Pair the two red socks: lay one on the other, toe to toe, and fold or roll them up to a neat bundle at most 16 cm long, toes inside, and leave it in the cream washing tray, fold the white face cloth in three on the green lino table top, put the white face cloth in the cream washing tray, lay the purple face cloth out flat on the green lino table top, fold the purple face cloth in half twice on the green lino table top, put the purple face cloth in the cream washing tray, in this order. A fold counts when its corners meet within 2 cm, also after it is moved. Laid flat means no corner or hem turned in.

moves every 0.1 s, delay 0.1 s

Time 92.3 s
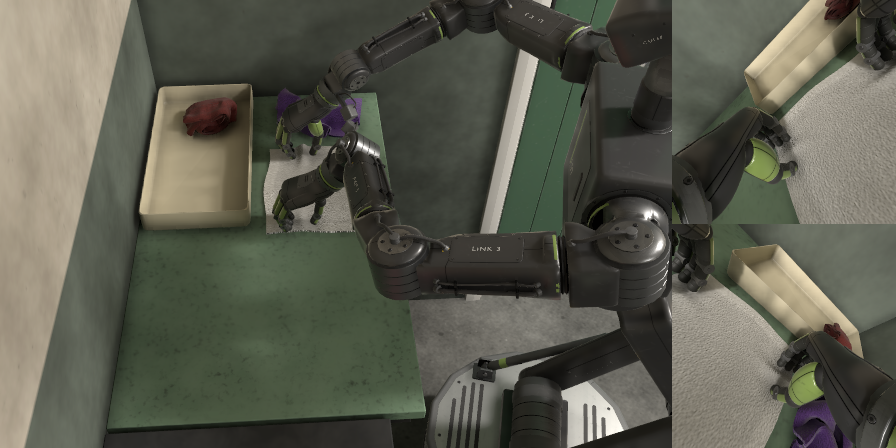C547 R476768552497600499401497485028t514521625i521564625m504565625r488567622l472568609e569695579 L478767503497600501600503492030t514479625i521433626m504433625r488433622l472429610e520710426

Rm500495500r500495500l500495500 Li500506500m500505500r500505500l500506500
Rt501502500i500495500m500495500r500495500l500495500 Li500506500m500506500r500505500l500506500
Ri500494500m500495500r500495500l500495500 Li500506500m500506500r500505500l500506500
Ri500494500m500494500r500495500l501495500 Li500507500m500506500r500505500l501506500
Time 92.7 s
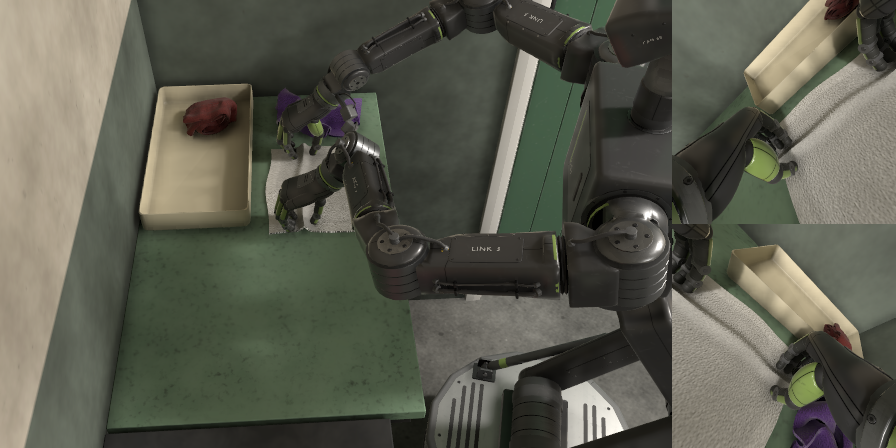C547 R476768551497600499401497485025t514520624i521560626m504560626r488561622l472562609e569695579 L478767503498600501600502492025t514479625i521440626m504438626r488439622l472436610e520710426

Rt501502500i500494500m500494500r500494500l501495500 Li500507499m500506499r500506500l501506500
Ri499493499m500494500r500494500l500495500 Li500508499m500506499r500506500l500506500
Ri499493499m500494500r500494500l500495500 Li500507499m500506500r500506500l500506500
Ri500493499m500494500r500494500l500495500 Li500506499m500505500r500506500l500506500
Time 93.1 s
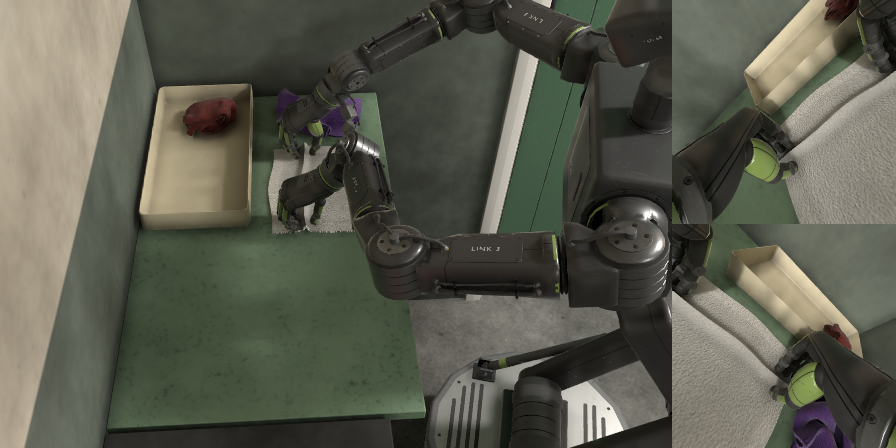C547 R476768551497600499401497485019t514520625i521554626m504554626r488554622l472555609e569695579 L478767503497600501600503492018t514479625i521447626m504445625r488446622l473444610e520710426

Rm500494500r500494500l500495500 Lm500505500r500506500l500506499
Rt502520496i499492497m500496497 Lt501492499i500501499m500501499
Rt504535490i498486494m500493495 Lt503477495i499508497m500504498
Rt505544482i497481490m501491494 Lt504463488i498515493m501508496
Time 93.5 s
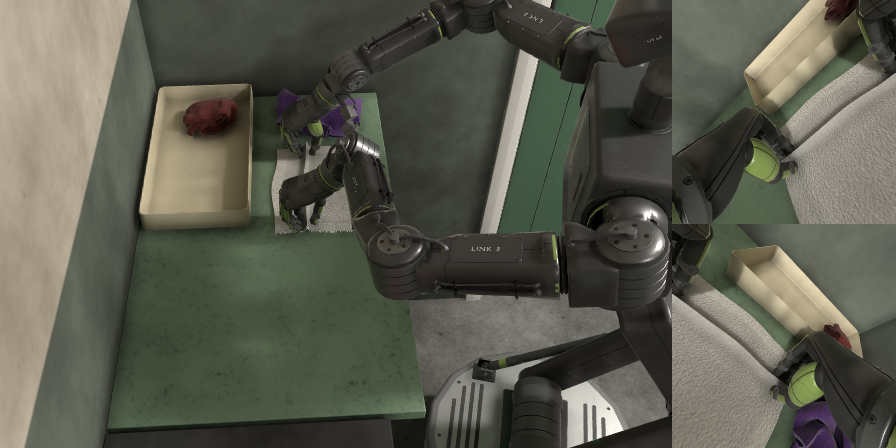C547 R476768551497600499401497485009t515523624i521547624m504547625r488547622l472550609e569695579 L478767503498600501600503492012t514479625i521453625m504450625r488453622l472451609e520710426

Ri498482490 Lt506458481i498518490m501510494
Rt505538482i498481489m502490495 L500502497t505460482m501510495
R502500500t505539482 L501500497m501509496
R504497500500500501500m502490495 L503497498499500501500m502509496
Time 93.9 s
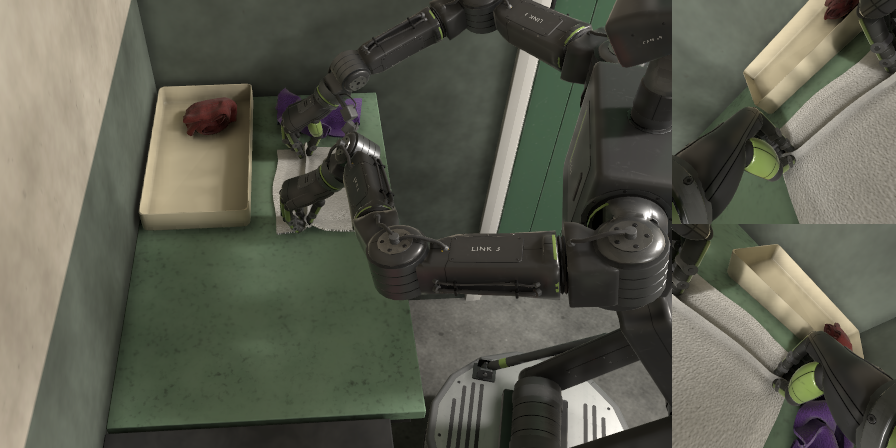C547 R476768551497600499401497485001t515531623i521546624m503546624r488546622l472549609e569695579 L479768503497600501600503492000t515469624i521454624m504454623r488453622l472451609e520710426

R509491500500500503500 L508491498500500503500t505461481m502510496e498495497
R516485500500500505500 L515485498500500505500t505461481e497492497
R524480500499500507500i497479489m501489494 L523480499501500508500e498493498
R530479500498500509500 L529479500501500509500e499495500
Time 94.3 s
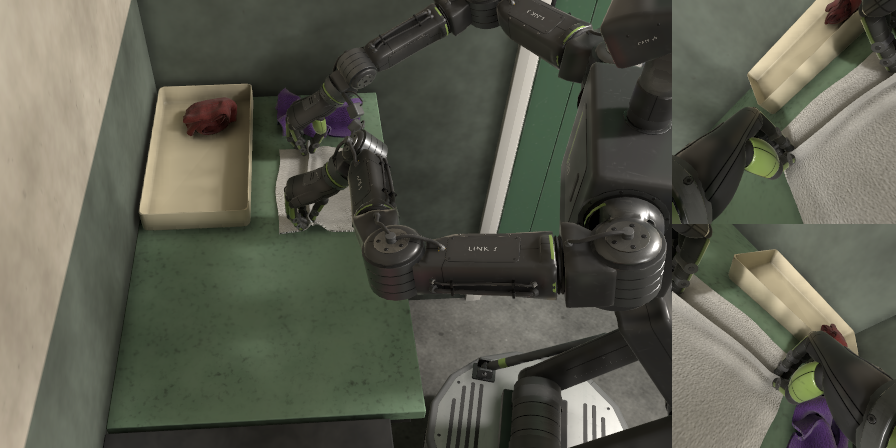C547 R479765552493600499401493485000t515532624i521548625m505547625r488546622l472549609e574693583 L481765503493600501599507492000t515468624i521453625m504454625r488453622l472451609e519708424

R531480500498500510500 L531480500501500510500t505461481e499493503
R530483500498500510500t505539482 L530483500500500510500
R523486499499500508500 L523487500500500508500
R515491499500500505500t505539481 L515491499501500505500
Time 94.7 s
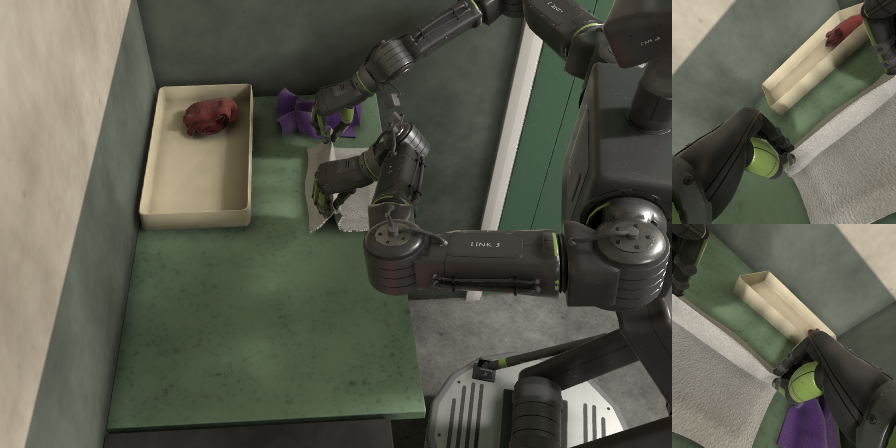C547 R493756552477597496404477486000t515532624i522548625m503547625r488546622l472549609e593694593 L495756504477597502597523492000t515467624i521453625m505454625r488453622l472451609e518706425

R507495499 L507495499
hold
hold
hold
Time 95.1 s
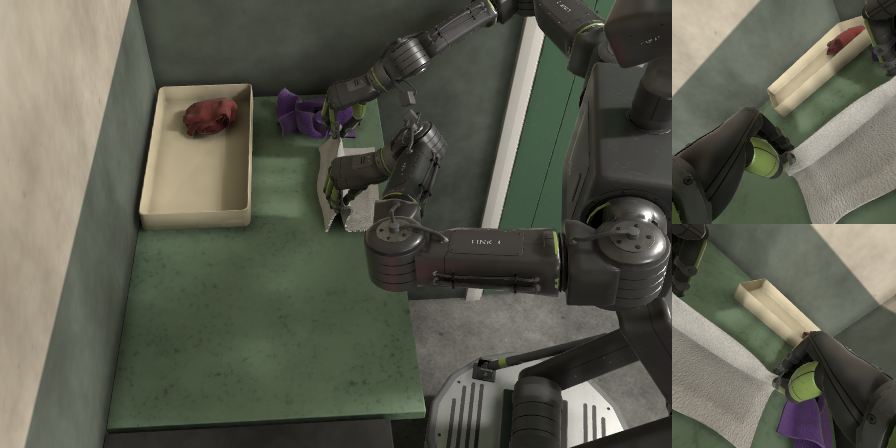C547 R495755552475597497404474486000t515533624i522548625m503547625r488546622l472549609e596694593 L497754504474597503596526492000t515467624i521453625m505454625r488453622l472451609e518705426

hold
hold
R501499498
hold
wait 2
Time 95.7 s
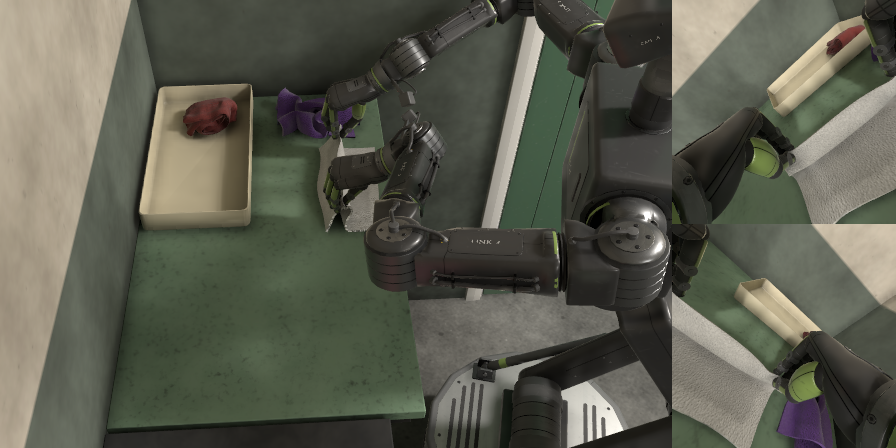C547 R495755552475597497404474486000t515533624i522548625m503547625r488546622l472549609e596694593 L497754504474597503596526492000t515467624i521453625m505454625r488453622l472451609e518705426

hold
R501498498e502510500
Re503516500
Re504517500
Re503517499
